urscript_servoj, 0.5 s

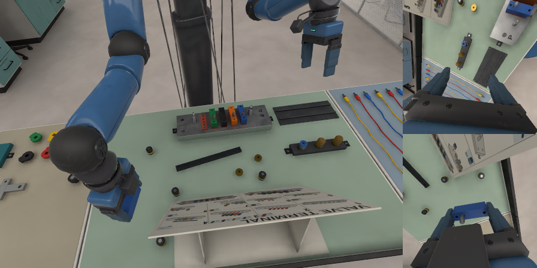R joints 21 30 72 0 -101 -83, 578 -406 184, 1 -1 -100, 89 -46 1, 76. L joints 0 -7 134 0 -107 85, 427 215 262, 34 0 -94, -94 9 -34, 88. Torso joints 830. Base. Camera 807 -270 659, -58 16 -80, 35 93 -7
servoj([0.3640, 0.5201, 1.2614, -0.0048, -1.7708, -1.4556]) # right
rq_move(50) # right
servoj([-0.0053, -0.1161, 2.3368, -0.0047, -1.8704, 1.4867]) # left
rq_move(15) # left
set_torso([0.830])
set_base([0.000, 0.000, 0.0000])

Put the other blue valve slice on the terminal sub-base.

servoj([0.2309, 0.1914, 1.6854, -0.0035, -1.8764, -0.3155]) # right
rq_move(82) # right
servoj([-0.0049, -0.1167, 2.3379, -0.0046, -1.8704, 1.4863]) # left
set_base([0.000, 0.000, -0.0001])
